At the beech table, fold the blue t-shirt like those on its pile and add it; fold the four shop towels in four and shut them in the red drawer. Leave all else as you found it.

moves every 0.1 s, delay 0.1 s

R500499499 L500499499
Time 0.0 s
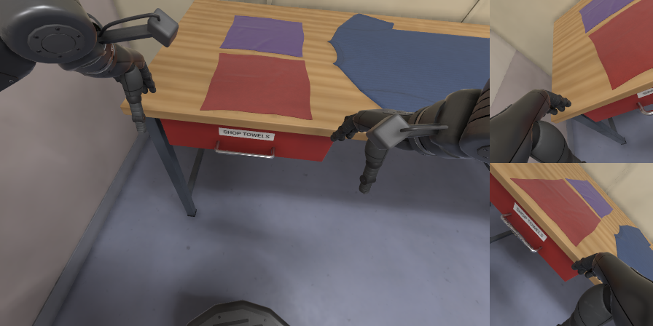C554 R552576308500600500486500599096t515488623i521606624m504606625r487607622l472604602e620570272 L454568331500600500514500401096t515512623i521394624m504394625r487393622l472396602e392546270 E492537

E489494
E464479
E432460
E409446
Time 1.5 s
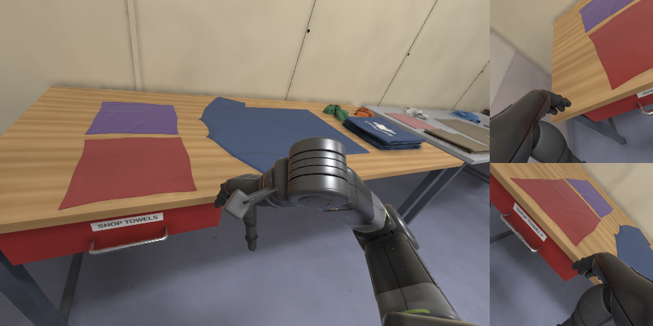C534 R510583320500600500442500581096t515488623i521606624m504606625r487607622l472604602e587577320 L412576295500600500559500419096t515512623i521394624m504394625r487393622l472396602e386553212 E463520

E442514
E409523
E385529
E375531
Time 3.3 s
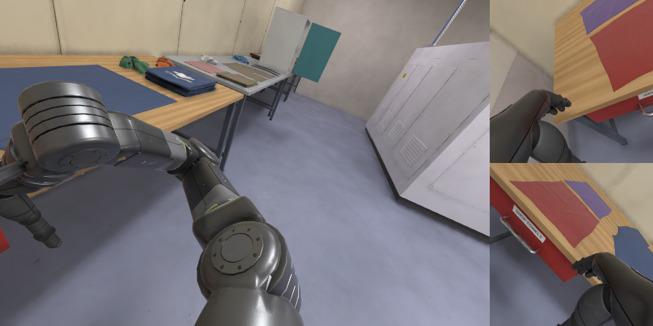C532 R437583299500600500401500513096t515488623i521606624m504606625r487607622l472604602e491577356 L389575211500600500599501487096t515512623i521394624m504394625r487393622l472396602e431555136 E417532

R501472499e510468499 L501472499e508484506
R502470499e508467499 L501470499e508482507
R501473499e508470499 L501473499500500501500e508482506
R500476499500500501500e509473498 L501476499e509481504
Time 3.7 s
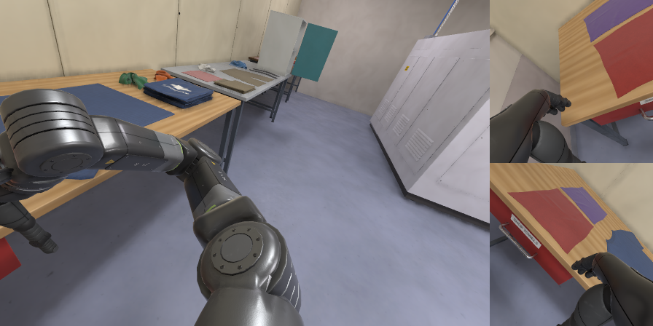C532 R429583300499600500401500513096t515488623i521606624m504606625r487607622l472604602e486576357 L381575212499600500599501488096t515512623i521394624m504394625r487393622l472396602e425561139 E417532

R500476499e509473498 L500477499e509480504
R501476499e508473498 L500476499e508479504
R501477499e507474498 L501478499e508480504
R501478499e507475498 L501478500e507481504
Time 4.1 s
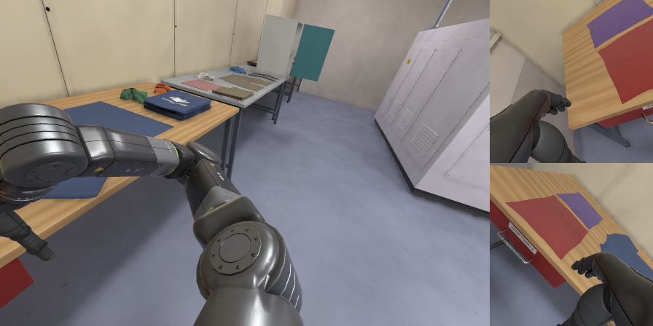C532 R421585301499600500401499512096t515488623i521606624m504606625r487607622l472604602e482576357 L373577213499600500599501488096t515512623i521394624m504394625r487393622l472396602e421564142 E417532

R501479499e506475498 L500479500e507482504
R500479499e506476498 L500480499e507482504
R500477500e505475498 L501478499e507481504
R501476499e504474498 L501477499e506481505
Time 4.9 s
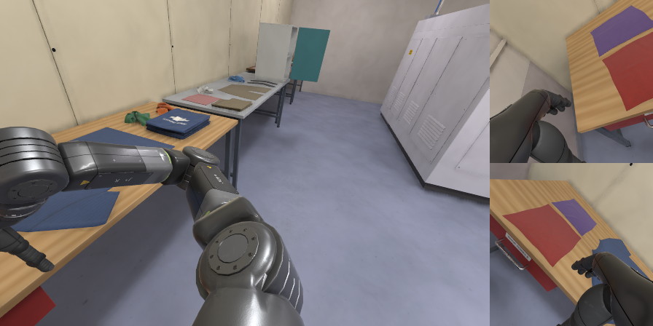C532 R409588302499600500401499512096t515488623i521606624m504606625r487607622l472604602e475575357 L362580214500600500599500488096t515512623i521394624m504394625r487393622l472396602e415569146 E417532

R501479499500500500500e503477498 L501481499e505485504
R500479499e503477498 L501480499e505485505
R500481499e504476499 L500483499e505487506
R501486499500500499500e505479500 L500487499e505490505
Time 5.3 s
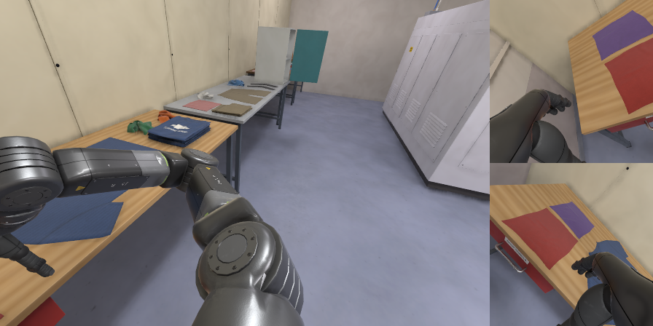C532 R405589303499600500401499512096t515488623i521606624m504606625r487607622l472604602e472575357 L357582214500600500599500488096t515512623i521394624m504394625r487393622l472396602e413571149 E417532

R501492500e504486500 L500493499e503497505
Le501502505
R501499499 L501499499500500499500
L501498499
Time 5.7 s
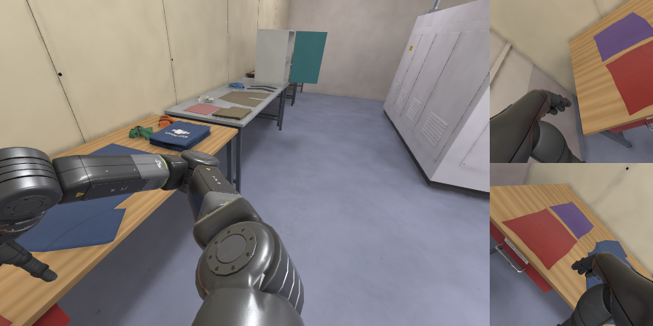C532 R403592303501600500401501512096t515488623i521606624m504606625r487607622l472604602e472574358 L355585215500600500599500488096t515512623i521394624m504394625r487393622l472396602e413574151 E417531

hold
hold
R501498499 E501500
E513501
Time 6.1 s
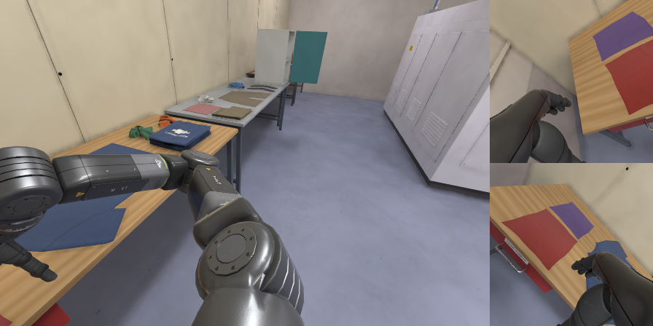C532 R403592303500600500401500512096t515488623i521606624m504606625r487607622l472604602e472574358 L355584215501600500599499488096t515512623i521394624m504394625r487393622l472396602e413574151 E417532

E536504
E568508
E600511
E627514
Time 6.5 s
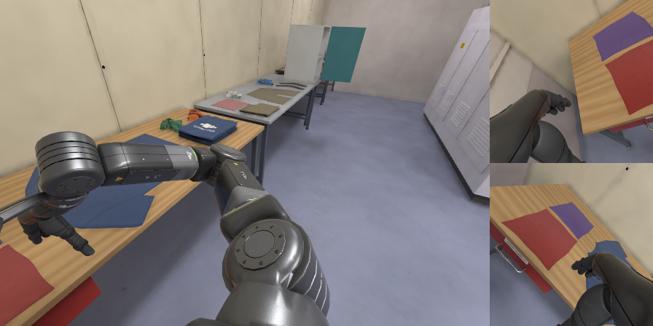C533 R418591319500600500405500530096t515488623i521606624m504606625r487607622l472604602e495574361 L355584241501600500596499471096t515512623i521394624m504394625r487393622l472396602e401574168 E427533

E645516
E653517
E651517
E638515
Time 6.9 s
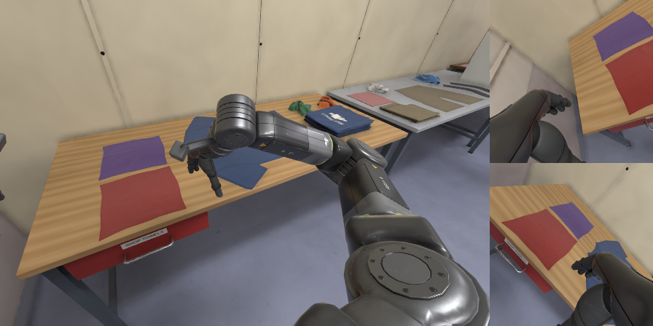C538 R486589350500600499440500580096t515488623i521606624m504606625r487607622l472604602e573572339 L390582323500600500561499420096t515512623i521394624m504394625r487393622l472396602e384572238 E463537

E617513
E588510
E554506
hold
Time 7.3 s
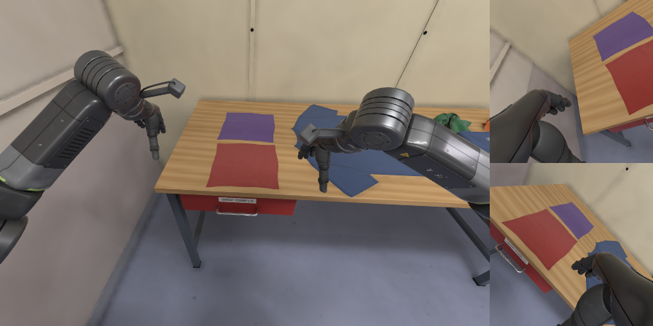C542 R545588342500600500485500599096t515488623i521606624m504606625r487607622l472604602e617570291 L447581364500600500516500401096t515512623i521394624m504394625r487393622l472396602e402571292 E491540

hold
hold
hold
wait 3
B501497499
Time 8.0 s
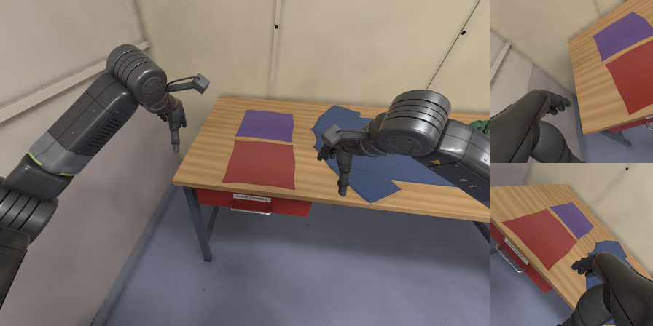C542 R552588340500600500490500600096t515488623i521606624m504606625r487607622l472604602e620570284 L455580367500600500510500401096t515512623i521394624m504394625r487393622l472396602e406571297 E494540

B502492498
B503487497
B504481496
B505474495
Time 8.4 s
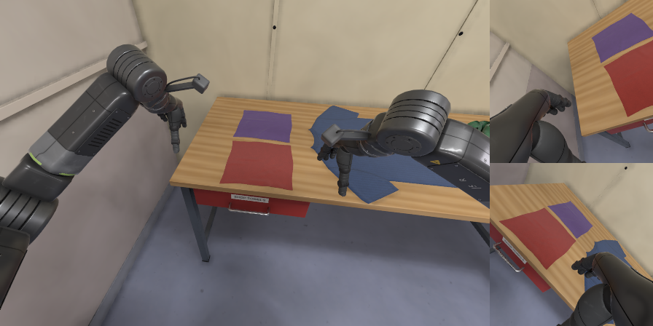C542 R552588340500600500490500600096t515488623i521606624m504606625r487607622l472604602e621570285 L455580367500600500510500401096t515512623i521394624m504394625r487393622l472396602e407571298 E494540

B506469494
B507464492
B508460491
B509455490
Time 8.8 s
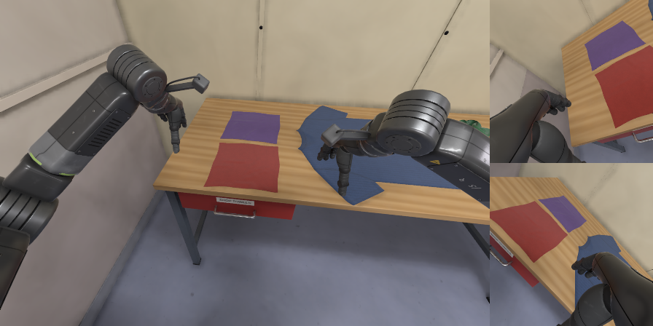C542 R552588340500600500490500600096t515488623i521606624m504606625r487607622l472604602e623570285 L455580367500600500510499401096t515512623i521394624m504394625r487393622l472396602e408571298 E494540

B510451489
B510446488
B511443488
B512441488
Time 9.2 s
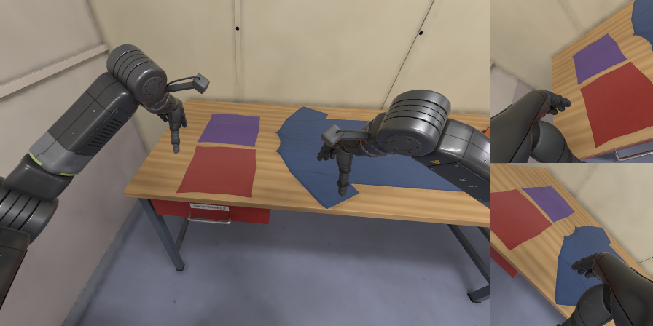C542 R552588340500600500490500600096t515488623i521606624m504606625r487607622l472604602e621570285 L455581367500600500510499400096t515512623i521394624m504394625r487393622l472396602e407571297 E494540

B512439487
B512436486
B513435486
B513435486
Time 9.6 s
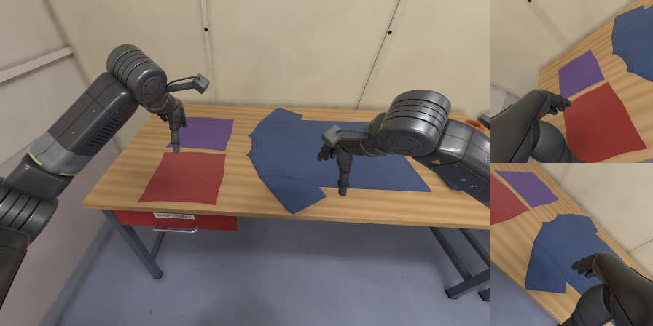C542 R552588340500600500490500600096t515488623i521606624m504606625r487607622l472604602e621570284 L455580367500600500510499401096t515512623i521394624m504394625r487393622l472396602e406570297 E494540

B513434486
B513434486
B512436486
B512436486
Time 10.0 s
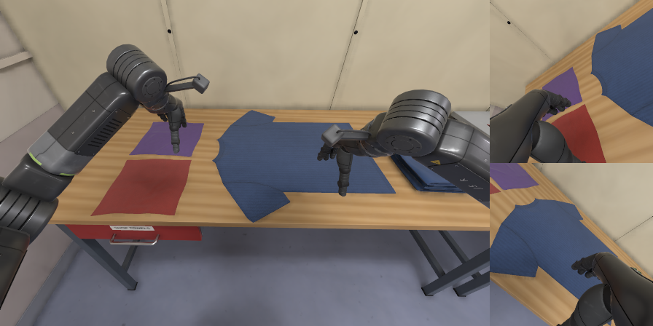C542 R552588340500600500490500600096t515488623i521606624m504606625r487607622l472604602e620570284 L455580367500600499510499401096t515512623i521394624m504394625r487393622l472396602e405570297 E494540

B512439487
B512441487
B511444488
B510447489
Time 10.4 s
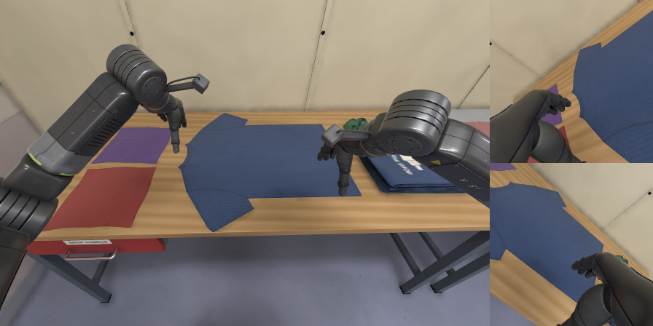C542 R551588340500600500490500600096t515488623i521606624m504606625r487607622l472604602e619570284 L455580367500600500510500400096t515512623i521394624m504394625r487393622l472396602e405570297 E494540

B509452489
B509456490
B508461492
B507465493
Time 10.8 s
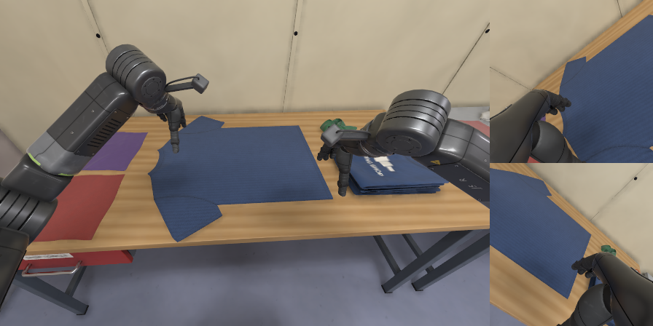C542 R551588340499600500490500600096t515488623i521606624m504606625r487607622l472604602e619570284 L455580367500600500510500401096t515512623i521394624m504394625r487393622l472396602e404571297 E494540

B506470493
B505476494
B503482496
B502488498
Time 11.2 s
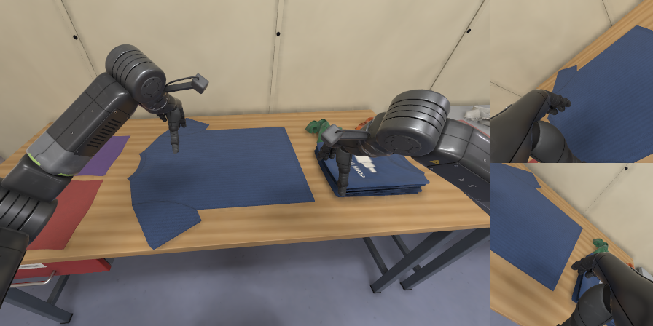C542 R551588340500600500490500600096t515488623i521606624m504606625r487607622l472604602e619570284 L455580367500600499510499401096t515512623i521394624m504394625r487393622l472396602e405571297 E494540

B502493499
hold
hold
hold
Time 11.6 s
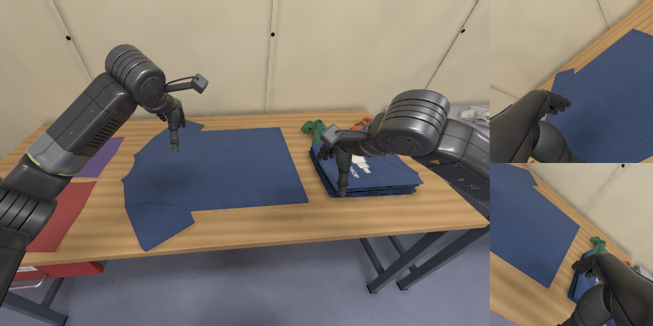C542 R551588340500600500490500600096t515488623i521606624m504606625r487607622l472604602e619570285 L454580367500600500510500401096t515512623i521394624m504394625r487393622l472396602e405571297 E494540

hold
hold
E502509
E508532
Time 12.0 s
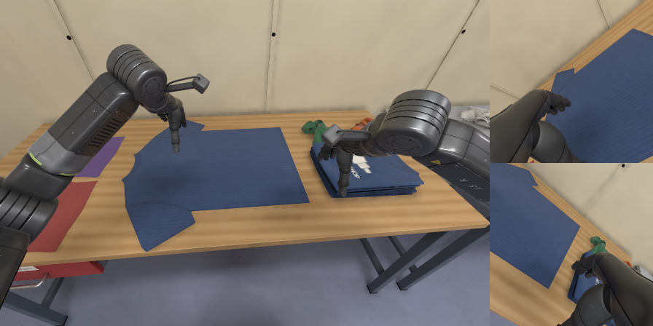C542 R552588340500600500490500600096t515488623i521606624m504606625r487607622l472604602e620570284 L455580367500600500510500401096t515512623i521394624m504394625r487393622l472396602e406570297 E494540

E516559
E521575
E520568
E513544
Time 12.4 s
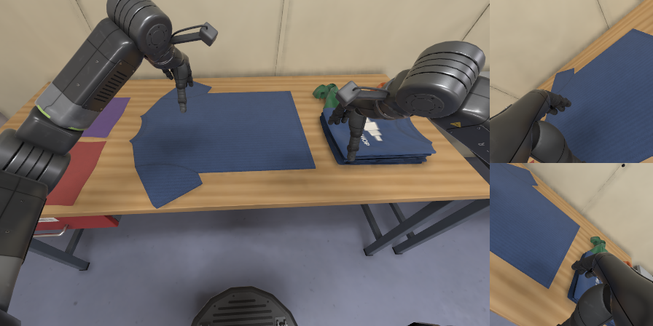C553 R558584339500600500496500600096t515488623i521606624m504606625r487607622l472604602e623566280 L462577372500600499505499400096t515512623i521394624m504394625r487393622l472396602e409567305 E497551

hold
hold
hold
hold
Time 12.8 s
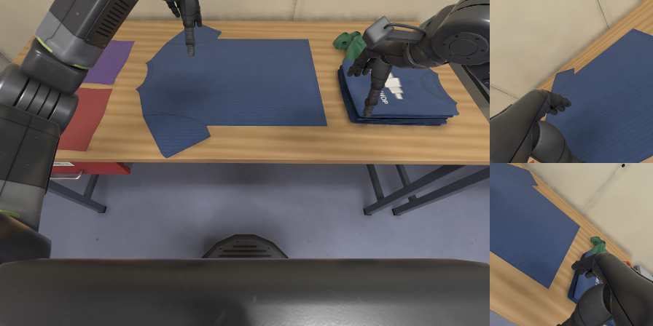C562 R562581339500600500500500600096t515488623i521606624m504606625r487607622l472604602e625564277 L469574376500600500500500400096t515512623i521394624m504394625r487393622l472396602e413564311 E500560

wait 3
R498500499500500501500
R495501499498501503500
R492504499497502506500
R489506498495504509500e500501500
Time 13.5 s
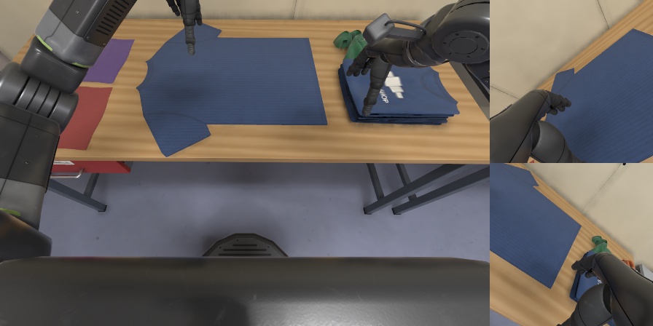C562 R561582339497600498501502600096t515488623i521606624m504606625r487607622l472604602e625564277 L469574376500600500500500400096t515512623i521394624m504394625r487393622l472396602e413564311 E500560

R487508498493505513500e500500499
R484509497491507516500e500501499
R480510497489509519500e499504500
R477510497487511521500e500503500
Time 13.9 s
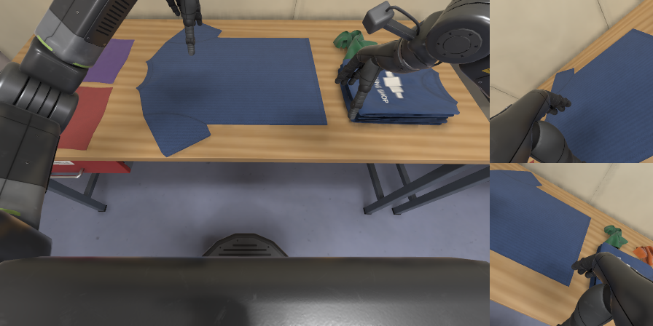C562 R555586338477597489507513599096t515488623i521606624m504606625r487607622l472604602e625565277 L469574376500600500500500400096t515512623i521394624m504394625r487393622l472396602e413564311 E500560

R475510497485513524500e499505500
R474509498482516526500e499506499
R473507499479518529500e498507499
R472504501475521531500e499505499
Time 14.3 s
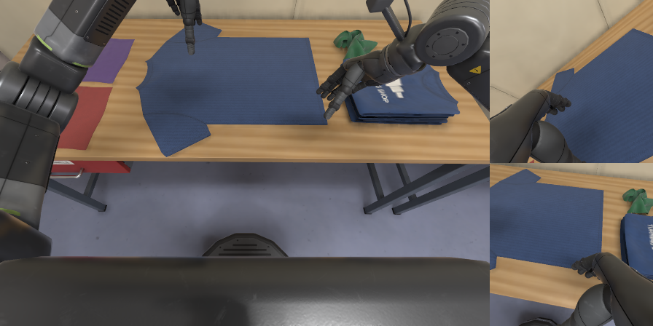C562 R544589337443579476517540590096t515488623i521606624m504606625r487607622l472604602e624567277 L469574376500600500500500400096t515512623i521394624m504394625r487393622l472396602e413564311 E500560

R473501503472524532500e499506499
R474497506468527533500e499506499
R476493509464529535500e499508498
R479487512463528535500e498507499
